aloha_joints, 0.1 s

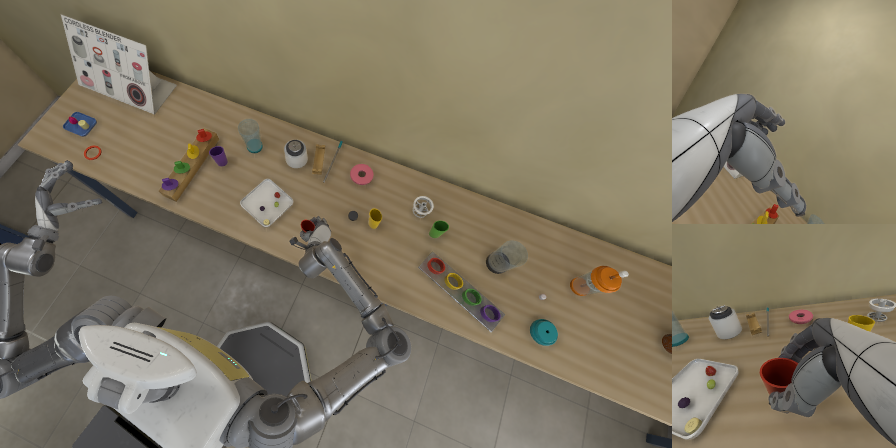R joints 52 36 -58 104 -153 59 -77, 621 43 130, 12 62 -77, 98 -20 0, 41, tips 14 22 134, 25 78 135, 6 79 135, -11 74 132. L joints -51 36 74 133 -101 25 -117, 295 563 473, 96 -22 -19, -28 -87 -40, 104, tips 9 10 133, 25 -112 135, 6 -113 135, -11 -113 131. Torso joints 833. Base. Camera 271 -263 1365, 32 17 -93, 53 -85 2
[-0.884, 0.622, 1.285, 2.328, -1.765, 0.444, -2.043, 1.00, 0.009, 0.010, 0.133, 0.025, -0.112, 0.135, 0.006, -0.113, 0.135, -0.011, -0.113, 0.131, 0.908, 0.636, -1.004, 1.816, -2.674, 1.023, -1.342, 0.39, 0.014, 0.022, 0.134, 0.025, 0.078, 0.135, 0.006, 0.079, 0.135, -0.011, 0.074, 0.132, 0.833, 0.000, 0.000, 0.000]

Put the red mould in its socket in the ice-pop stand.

[-0.883, 0.622, 1.286, 2.329, -1.767, 0.446, -2.041, 1.00, 0.009, 0.010, 0.133, 0.025, -0.112, 0.135, 0.006, -0.113, 0.135, -0.011, -0.113, 0.131, 0.914, 0.608, -0.983, 1.838, -2.717, 1.112, -1.284, 0.25, 0.014, 0.028, 0.133, 0.024, 0.074, 0.135, 0.006, 0.077, 0.135, -0.011, 0.074, 0.131, 0.833, 0.000, 0.000, 0.000]
